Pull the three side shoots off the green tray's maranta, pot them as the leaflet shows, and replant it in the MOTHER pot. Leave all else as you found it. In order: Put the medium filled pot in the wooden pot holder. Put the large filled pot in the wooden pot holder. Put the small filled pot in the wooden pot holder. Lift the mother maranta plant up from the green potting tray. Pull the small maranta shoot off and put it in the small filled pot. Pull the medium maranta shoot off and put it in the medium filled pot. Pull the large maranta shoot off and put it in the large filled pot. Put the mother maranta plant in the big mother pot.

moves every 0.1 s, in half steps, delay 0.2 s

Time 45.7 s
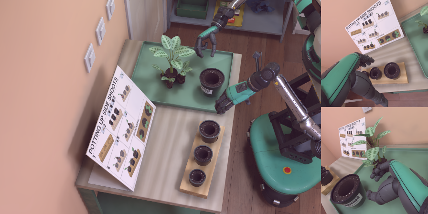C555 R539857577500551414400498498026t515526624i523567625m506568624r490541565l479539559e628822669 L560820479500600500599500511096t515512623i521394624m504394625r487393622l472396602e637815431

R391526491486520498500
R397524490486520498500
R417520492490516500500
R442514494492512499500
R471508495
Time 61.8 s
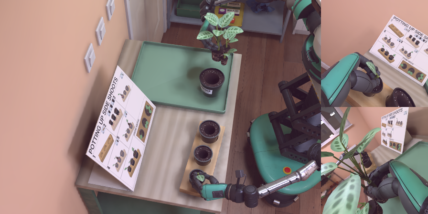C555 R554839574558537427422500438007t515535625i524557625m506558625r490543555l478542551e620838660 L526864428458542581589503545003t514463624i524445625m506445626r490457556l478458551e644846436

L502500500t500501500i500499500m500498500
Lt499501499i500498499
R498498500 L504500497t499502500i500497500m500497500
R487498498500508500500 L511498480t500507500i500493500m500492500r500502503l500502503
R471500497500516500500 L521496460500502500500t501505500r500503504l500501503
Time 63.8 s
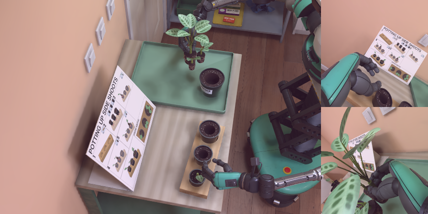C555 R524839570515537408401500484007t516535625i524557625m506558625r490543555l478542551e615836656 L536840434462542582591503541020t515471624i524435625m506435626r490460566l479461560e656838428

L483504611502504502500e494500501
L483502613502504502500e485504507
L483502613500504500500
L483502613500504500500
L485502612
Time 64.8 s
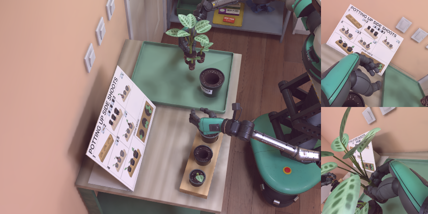C555 R524839570515537408401500484007t516535625i524557625m506558625r490543555l478542551e615836656 L528842493467540586594502535020t515471624i524435625m506435626r490460566l479461560e645843434

L504502613500504500500
L504502613
L503502611500502500500e456530552
L505502609500504500500e459528554
L504502603e461526558
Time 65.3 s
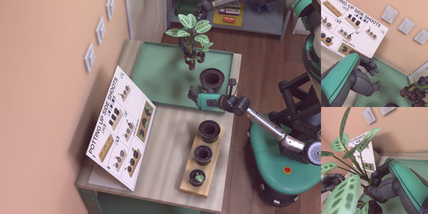C555 R524839570515537408401500484007t516535625i524557625m506558625r490543555l478542551e615836656 L529843523470540586595502532020t515471624i524435625m506435626r490460566l479461560e634851446

L502502583e470520550
L502500557502502502500
L503500528
L504500510500500500500
hold
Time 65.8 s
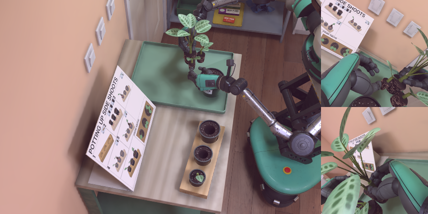C555 R524839570515537408401500484007t516535625i524557625m506558625r490543555l478542551e615836656 L530843543472540587595502530020t515471624i524435625m506435626r490460566l479461560e628856456

hold
L493500517
L486502535502502498500
L483502544
L485500539
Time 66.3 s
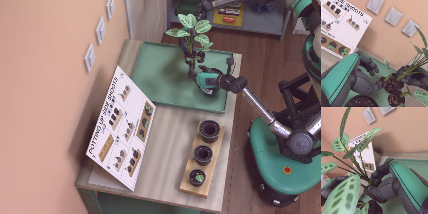C555 R524839570515537408401500484007t516535625i524557625m506558625r490543555l478542551e615837656 L530844547472539587595502530020t515471624i524435625m506435626r490460566l479461560e626856460

Rt502520493m500491496 L488500535
L491500528500500500500
L495500517
hold
L502498500
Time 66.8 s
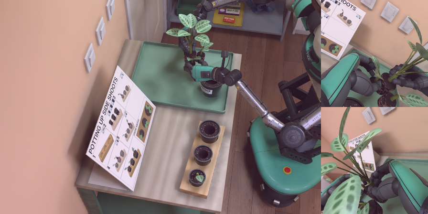C555 R524839570515537408401500484007t515535625i524557625m507558625r490543555l478542551e615837656 L526844556473539588596501529020t515471624i524435625m506435626r490460566l479461560e622857468

hold
Lt500499500i500502500m500504499
Lt500497500i500504500m500506499
Li500504500m500505500
Lt500497500i500505500m500504500
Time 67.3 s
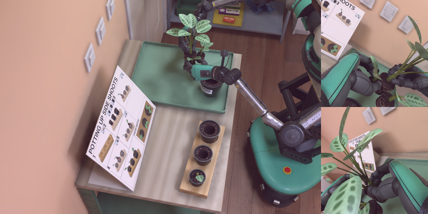C555 R524839570515537408401500484007t515535625i524557625m507558625r490543555l478542551e615837656 L526844556473539588596501529018t515470624i524436625m506438625r490460566l479461560e622857468

Lt500497500i500505500m500504500
Li500505500m500505500
Lt500497500i500505500m500505500
Rt503521493 Lt500499501i500505500m501500500
Lt499500500i500503500m500501499
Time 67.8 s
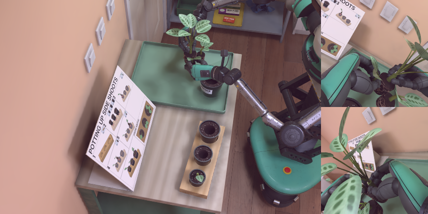C555 R524839570515537408401500484007t515535625i524557625m507558625r490543555l478542551e615837656 L526844556473539588596501529007t515466624i524444625m506444626r490460566l479461560e622857468

L500494500t501493498i499502499m500504498r500500499l500500499
L500488500t502486495i498505497m499508496r500500497l500500497
L502484498t502482493i498507496m499509495
L503482495m499509496r500500497l501500497
L503484491t502483494i498508497r500500497
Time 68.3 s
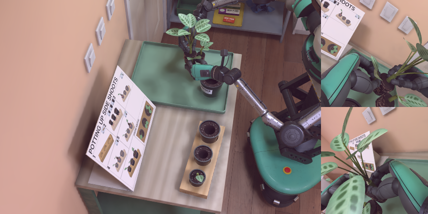C555 R524839570515537408401500484007t516535625i524557625m507558626r490543555l478542551e615836656 L526843556473539588596501529004t515465624i523447625m506446625r490460564l479461558e621856467

L503492491r500500497l501499498
L501496494m500509496r500500497l500500498
hold
Lr500499497l500500498
hold
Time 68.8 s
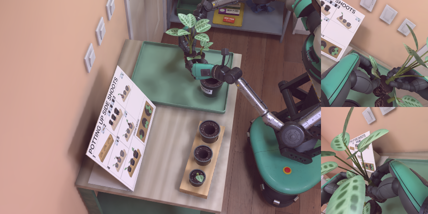C555 R524839570515537408401500484007t516535625i524558625m507558626r490543555l478542551e615837656 L526840555473539588596501529003t515464624i523447625m506446625r491460560l479461554e621855466

L502498498
L507496481t501483494r499499499l500499499
L511494457e516492463
L514494439500494500500e526496453
L515496424500484500500i499507497r500499499l500499499e535504455
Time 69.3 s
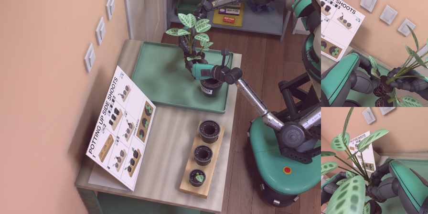C555 R524839570515537408401500484007t516535625i524558625m507558626r490543555l478542551e615837656 L527840552473539588596500529003t515464624i523447625m506446625r490459557l479460552e623855463

L517500414500474500500e544514460
Rt504520492 L518504405498466500500e548518463
L519506401498462500500e551518469
L519506401500462500500e550516471
L517504402500462500500e546512474
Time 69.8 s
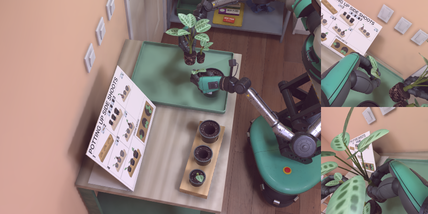C555 R524839570515537408401500484007t516535625i524558625m507558626r490543555l478542551e615837657 L530840530456540580588501548003t515464624i524447625m506446625r490458556l478459551e634858452

L517506402498462500500e543510476
L517504400498460500500e541506479
L517506402498460500500e537506481
L515506402500462500500e534504484
L515506402500462500500e532502486
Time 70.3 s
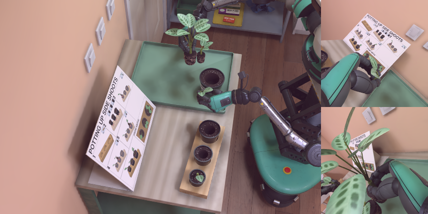C555 R524839570515537408401500484007t516535625i524558625m507558626r490543555l478542551e615837657 L533841504431540560566502575003t515464624i524447625m506446625r490458556l478459551e645860446

L515506402498460500500e529500489
L515508402498460500500e525500490
L515512402498460500500e521502492
L513514402500460500500e519504495
L512516407500462500500e514504498
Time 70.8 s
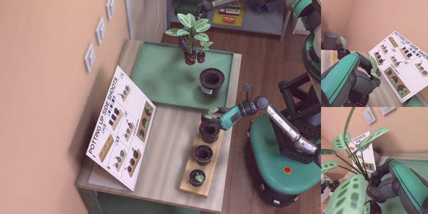C555 R524839570515537408401500484007t516535625i524558625m507558626r490543555l478542551e615837656 L536843477415541533538503593003t515464624i524447625m506446625r490458556l478459551e653860442

L511518413498464500500e510504498
L510516429498470500500e506502499
L508510452500480500500
L504506475500488500500
hold
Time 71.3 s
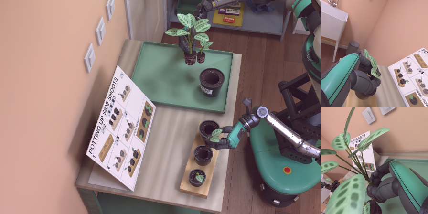C555 R524839570515537408401500484007t516535625i524558625m507558626r490543555l478542551e615837657 L539848455409541507509504600003t515464624i524447625m506446625r490458556l478459551e655860441

hold
hold
L486508500502500500500
L474516501504500499500
L474524501
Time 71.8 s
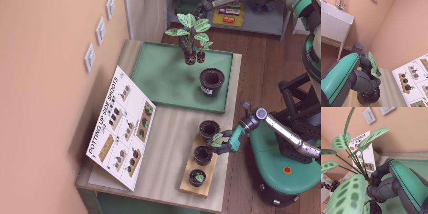C555 R524839570515537408401500484007t516535625i524558625m507558626r490543555l478542551e615837657 L539848453409541503505504600003t515464624i524447625m506446625r490458556l478459551e655861442

L484528501502500500500i499506498r500499500
L492528501
L498528500
L502528500
L502528500e510502498
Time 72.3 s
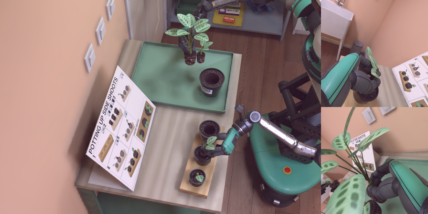C555 R524839570515537408401500484007t516535625i524558625m507558626r490543555l478542551e615837657 L534855453409541504505501600003t515464624i524447625m506446625r490457556l478459551e653863445

L500528500
L500526500
L502516500
hold
hold
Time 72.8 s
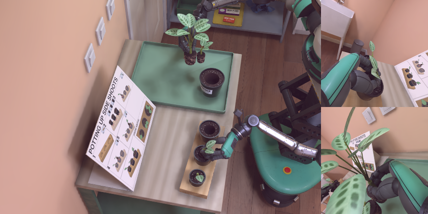C555 R524839570515537408401500484007t516535625i524558625m507558626r490543555l478542551e615837657 L534862453409541504505501600003t515464624i524447625m506446625r490457556l478459551e655865446

L500500500
Lt500487496i498504499m499507497
Lt500496499i499502500m500502499
Lt500501500i501500500m500499500
Lt500501500i501499500m500499500
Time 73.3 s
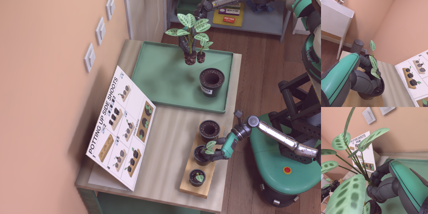C555 R524839570515537408401500484007t516535625i524558625m507558626r490543555l478542551e615837656 L534862453409541504505502600004t515465624i524446626m506446626r490457556l478459551e655864446

Lt500501500i500498500m500498500
Lt500502500i500497500m500498500
L504498499t500506500i500493500m500492500r500501501l500501501
L524498498t500508500i500489500m500487500r500502504l501502503
L548496498t500505500i499491500m500490500r500501503l501502505
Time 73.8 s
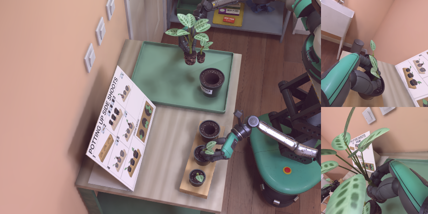C555 R524839570515537408401500484007t516535625i524558625m507558626r490543555l478542551e615837656 L534863453409541504505501600009t516467624i525444626m506443625r490457556l478459551e655865446

L568496496m500496500r500501506e558484470
L575494499m500501500r500501505e563478467
L565490509500502500500r500501505l500500502e554478474
L549484526500504500500r500500502e536486486
L528474554500508500500r500500502l500500502e506500499
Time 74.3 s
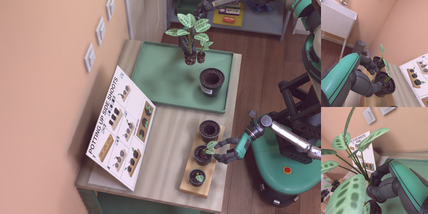C555 R524839570515537408401500484007t516535625i524558625m507558626r490543555l478542551e615837656 L548862452409541505506501600026t516473624i524433626m506433625r490460564l479461556e666862440

L512468579498512500500e482512511
L500460595498516500500l500500502e463520521
L500456604498518502500e454524528
L501456608498518502500e445526534
Rt502520492i498491497m498490495 L501454608498518500500e440522541
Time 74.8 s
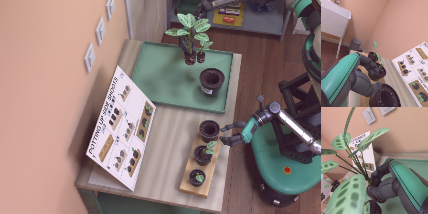C555 R524839570515537408401500484007t516535625i524558625m507558626r490543555l478542551e615837656 L554853473410541515517503599025t516473624i524433626m506433625r490460566l478461559e664864442

L498454606500518500500e435520546
L498454606500518500500e434516550
L498456606498518500500e432512552
L499456608498518502500e431506557
L499462608498518502500e433504560
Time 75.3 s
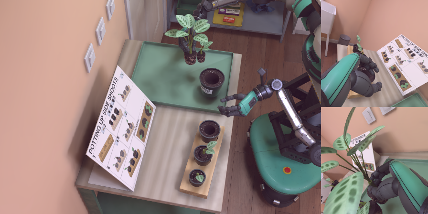C555 R524839570515537408401500484007t516535624i524558625m506558625r490543555l478542551e615836656 L554841502413541528532504595025t516473624i524433626m506433625r490460566l478461559e647869455

L497470610498520500500e438500564
L491480611498520500500e447498566
L487492612498520500500e454496565
L485506612498520502500e464498561
L483516611500518502500e473498555
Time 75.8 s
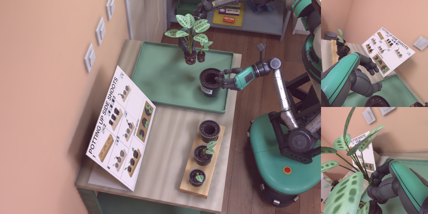C555 R524839570515537408401500484007t516535624i524558625m506558625r490543555l478542551e615837656 L553835531418541541547506588025t516473624i524433626m506433625r490460566l478461559e631869472

L478528605500518500500e481498552
L478532597500518500500e486498547
L483530576498514500500e490500534
L489520551500510500500
L492510524
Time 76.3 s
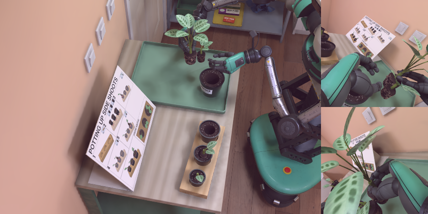C555 R524839570515537408401500484007t516535624i524558625m506558625r490543555l478542551e615837656 L548841558425541552559507580025t516473624i524433626m506433625r490460566l478461559e626868486

hold
hold
L502500500
hold
L497498505504496497500
L491496508507492493500
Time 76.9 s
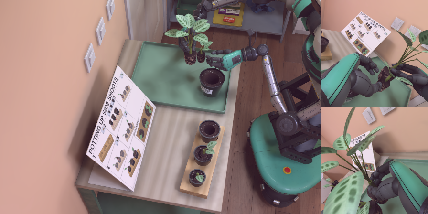C555 R524839570515537408401500484007t516535624i524558625m506558625r490543555l478542551e615837657 L547842561426540554561507579025t516473624i524433626m506433625r490460566l478461559e626868487

L486496513505492493500
L480498516503494495500
L473500521
L468500524e483484521
L467502522e475476510
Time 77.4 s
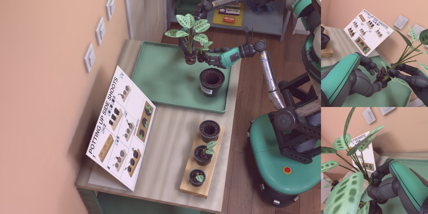C555 R524839570515537408401500484007t516535624i524558625m506558625r490543555l478542551e615837657 L544842564425542552557501582025t516473624i524433626m506433625r490460566l478461559e624866495

L473502517e474472501
L485500509e483480497
L496498503
Rt502519493i498490496m500491496
hold
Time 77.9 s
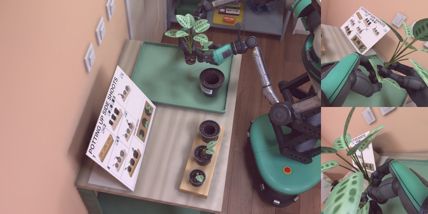C555 R524839570515537408401500484007t516535624i524558625m506558625r490543555l478542551e615836656 L537843569425542551557501582025t516473624i524433626m506433625r490460566l478461559e619861496

Lt499498500i500503500m500503500
Lt499496500i500506500m500505500
Lm500505500
Lt500496500i500506500m500505500
Lt500496500i500506500m500505500
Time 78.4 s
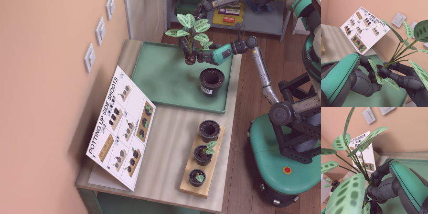C555 R524839570515537408401500484007t515535624i524558625m506558625r490543555l478542551e615837656 L537843569425542552557501582019t515471624i524438626m506437626r490460566l478461559e619861496

Li500506500m500506500
Lt500496501i500506500m500506500
Lt500496500i500506499m500506499
Lt500499499i500502499m500501499
Lt501492497i499503498m500503498r500500499l501500499
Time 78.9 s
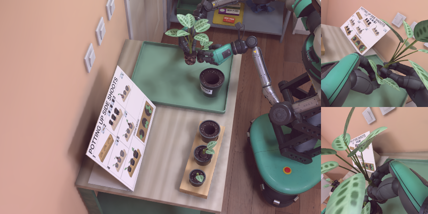C555 R524839570515537408401500484007t515535624i524558625m506558625r490543555l478542551e615837656 L537843569425542552557501582006t515467625i524446626m506445626r490460566l478461559e619861496

Lt502485494i498506497m499506496r500500497l501500497
L502492500t502481494i498509497m499509496
L502486500t502483494m499509496r500500497l501500497
L504484501r500500497
L506484501i497509496r500500497l500500498
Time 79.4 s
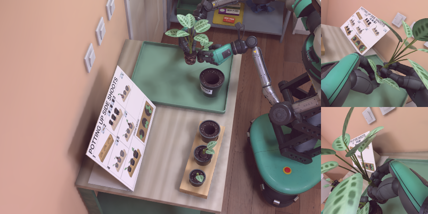C555 R524839570515537408401500484007t516535624i524558625m506558625r490543555l478542551e615836656 L537842568425542551557501582003t515464624i524447625m506446625r490460563l479461557e619861496

L509486503r500500497l500500498
L510490500
Li498508497r500499497l500499498
Rt500520493
hold
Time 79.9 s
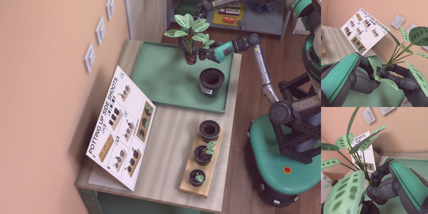C555 R524839570515537408401500484007t516535624i524558625m506557625r490543555l478542551e615836656 L539839569425542552557501582003t515464624i524448625m506446625r491460559l479461554e618861497

Lr499499499l500499499
L504498499
L521494492
L540488483t501484494r500499499l500499499
L538474473500494500500e500502486
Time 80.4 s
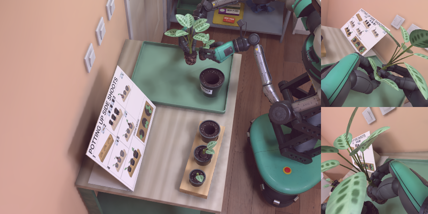C555 R524839570515537408401500484007t515535625i524558625m506558625r490543555l478542551e615836656 L539839569425542552557501582003t515464624i524447625m506446625r490459557l478459552e618861497

L524460465500488500500e490490492
L510458454500484500500
L501466439500480500500
L500488419500478498500
L502506404500476498500e512510455
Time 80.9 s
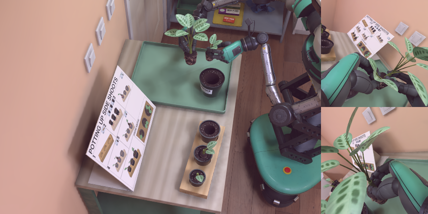C555 R524839570515537408401500484007t515535625i524558625m506558625r490543555l478542551e615837656 L546831559421542545550501587003t514464624i524448625m506446625r490458556l478458551e618860493

L504520394500474500500e519514444
L505522389500472500500e525514443
L505522389500472500500e527514445
L505522391500472500500e529510446
L503524392500472498500e531510448
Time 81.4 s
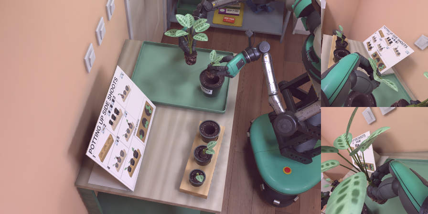C555 R524839570515537408401500484007t515535625i524558625m506558625r490543555l478542551e615836656 L546834532413543527530501595003t514464624i524448625m506446625r490458556l478458551e623864479

L503522390500472498500e532508450
L505522389500474498500e532506450
L505522389500474500500e534506451
L504520394500474500500e533502458
L503520400500474500500e530500462
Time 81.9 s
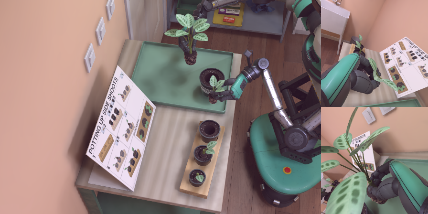C555 R524839570515537408401500484007t515535625i524558625m506558625r490543555l478542551e615837657 L546840503410543505506501600003t514464624i524448625m506446625r490458556l478458551e632866466

L502516420500478498500e523498472
L502510443500486498500e515498481
L501504471500492500500
hold
hold
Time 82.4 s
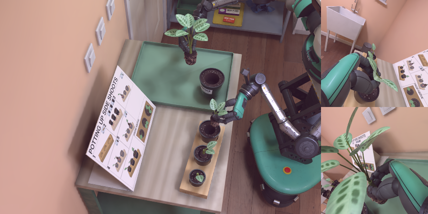C555 R524839570515537408401500484007t515535625i524558625m506558625r490543555l478542551e615837656 L546844481411544490489501599003t514464624i524448625m506446625r490458556l478458551e637866459

hold
L486510498502500500500
L473520495504500501500
L475528496504500501500
L486530498
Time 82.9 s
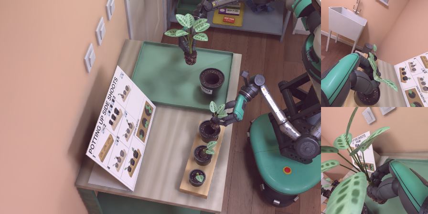C555 R524839570515537408401500484007t515535625i524558625m506558625r490543555l478542551e615837657 L544846481411544489488500599003t514464624i524448625m506446625r490458556l478458551e637866460

L496530501502500500500
L500530500
L502530500e511504494
L502532500
L500530500
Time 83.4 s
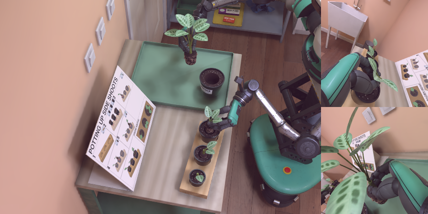C555 R524839570515537408401500484007t515535625i524558625m506558625r490543555l478542551e615837657 L541854480411544490488498599003t514464624i524448625m506446625r490458556l478458551e639868460

L500526500
L502516500
hold
hold
hold
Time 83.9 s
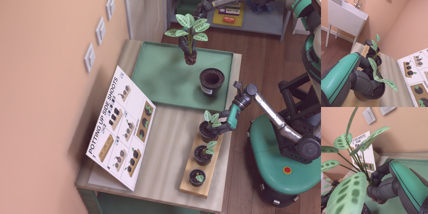C555 R524839570515537408401500484007t515535625i524558625m506558625r490543555l478542551e615837657 L541860480411544490488498599003t514464624i524448625m506446625r490458556l478458551e642869460

Lt501488496i498506497m500507496r500499500
Lt500496499i499502499m500502499
Lt500501500i500499500m500499500r500501500
L498500500500498500500t500501500i500499500m500499500r500501500
Lt500502500i500498500m500498500
